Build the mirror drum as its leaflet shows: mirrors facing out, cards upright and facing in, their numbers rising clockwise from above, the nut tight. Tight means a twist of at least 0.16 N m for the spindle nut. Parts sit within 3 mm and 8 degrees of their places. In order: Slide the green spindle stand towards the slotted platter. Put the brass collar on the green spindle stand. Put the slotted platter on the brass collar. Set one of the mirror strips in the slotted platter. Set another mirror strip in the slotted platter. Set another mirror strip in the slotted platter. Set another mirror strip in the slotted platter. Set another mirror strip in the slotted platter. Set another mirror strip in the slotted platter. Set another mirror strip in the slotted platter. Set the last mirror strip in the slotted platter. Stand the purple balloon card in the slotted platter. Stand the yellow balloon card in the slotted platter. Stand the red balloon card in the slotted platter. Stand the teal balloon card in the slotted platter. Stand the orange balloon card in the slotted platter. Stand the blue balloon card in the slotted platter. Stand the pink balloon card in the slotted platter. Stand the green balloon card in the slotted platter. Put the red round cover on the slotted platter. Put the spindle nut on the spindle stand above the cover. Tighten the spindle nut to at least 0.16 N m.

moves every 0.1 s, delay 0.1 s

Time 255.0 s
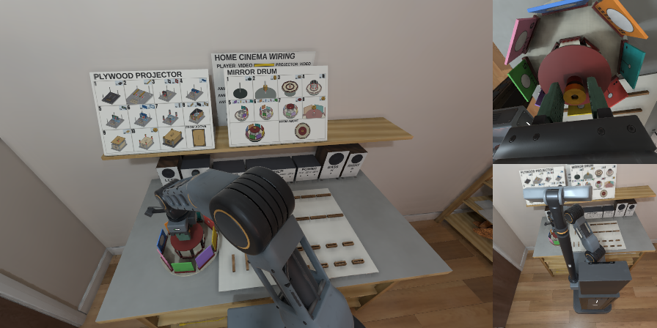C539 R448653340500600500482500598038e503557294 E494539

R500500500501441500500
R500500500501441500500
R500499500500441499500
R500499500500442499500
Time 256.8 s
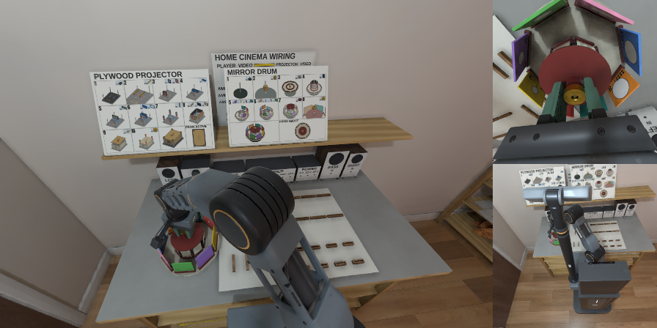C539 R448653340500600500405500530029e503557294 E494539

R501500500500555501500
R501500500500556500500
R501500500500556500500
R501500500500556501500
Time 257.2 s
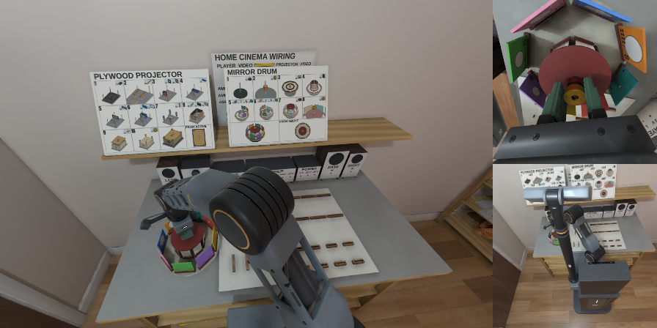C539 R448653340500600500466500594029e503557294 E494539

R501500500500555501500
R501500500500555500500
R501500500500556500500
R501500500500556500500
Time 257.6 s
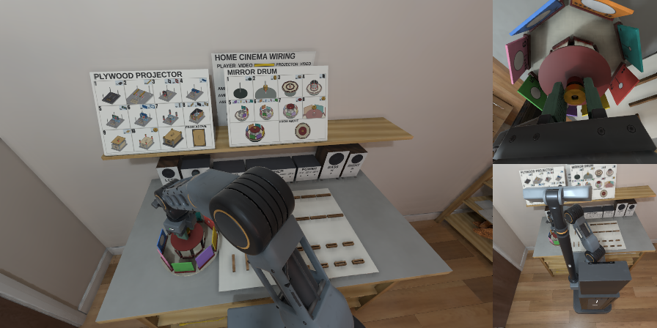C539 R448653340500600500546500589029e503557294 E494539

R501500500500556500500
R501500500500556500500
R501500500500555500500
R501500500500555500500
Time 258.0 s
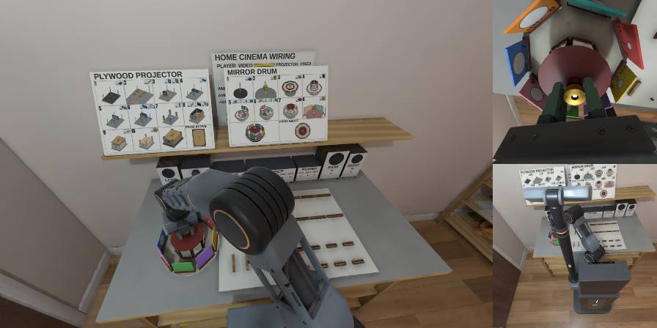C539 R448653340500600500596500526029e503557294 E494539

R501500500500555500500
R501500500500555500500
R501500500500555500500
R501500500500556501500
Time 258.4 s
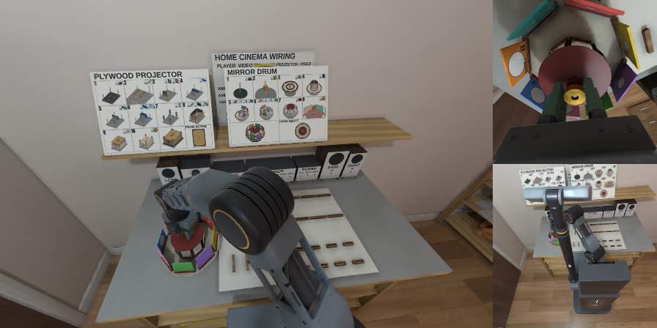C539 R448653340500600500585499448029e503557294 E494539

R501500500500556501500
R501500500500556500500
R501500500501555500500
R501500500501555500500
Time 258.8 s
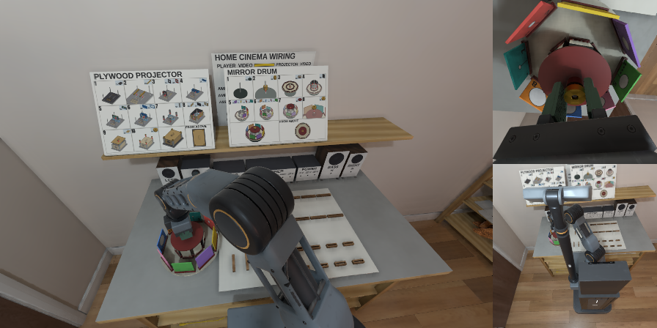C539 R448653340500600500520500402029e503557294 E494539

R501500500500556500500
R501500500500552500500
R501500500501533500500
hold
